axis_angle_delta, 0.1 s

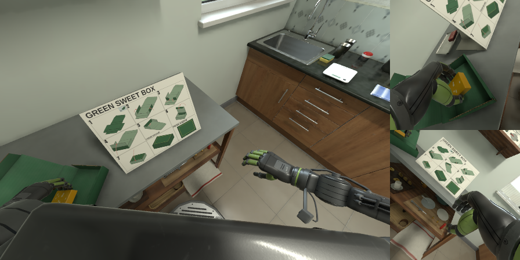R 290 -194 917, 25 34 -91, 51 75 42, 44, tips 15 17 124, 21 77 125, 4 76 125, -12 77 122, -28 79 109. L 130 472 907, 7 0 -100, -100 -3 -7, 48, tips 15 -15 125, 21 -79 126, 3 -79 125, -13 -76 121, -27 -75 109. Base. Head 5 55. Camera 90 6 1435, 57 5 -82, 9 -100 0

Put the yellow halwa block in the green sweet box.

right position: 0.0 0.0 0.0; gripper: 4.5; thumb: 0.0 0.0 0.0; middle: 0.0 0.0 0.0; ring: 0.0 0.0 0.0; little: 0.0 0.0 0.0
left position: 0.0 0.0 -0.6; gripper: 3.4; thumb: 0.1 -1.1 -0.1; index: 0.1 0.7 -0.1; middle: 0.0 0.4 -0.1; ring: 0.0 0.0 0.0; little: 0.0 0.0 0.0
base: 0.0 0.0 0.0
